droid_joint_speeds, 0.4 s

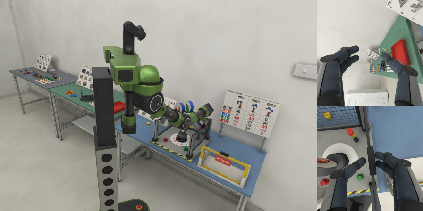R joints -28 48 44 39 -76 71, 704 181 1020, 39 17 -90, 54 -84 7, 19, tips 0 -18 145, 12 18 147, -12 19 147. L joints 78 -17 140 0 -77 0, 181 661 1175, 22 97 -7, -2 -7 -100, 49, tips 0 34 146, 12 -33 146, -12 -32 146. Torso joints 734. Base. Camera -167 -1048 1842, 32 85 -41, 94 -32 6

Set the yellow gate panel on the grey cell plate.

[0.00, -0.23, 0.74, -0.07, -0.38, 0.36, 0.77, 0.000, -0.009, 0.000, 0.000, 0.007, 0.000, 0.000, 0.000, 0.000, 0.00, 0.00, 0.00, 0.00, 0.00, 0.00, 0.61, 0.000, 0.000, 0.000, 0.000, 0.000, 0.000, 0.000, 0.000, 0.000, 0.000, 0.000, 0.000, 0.000]
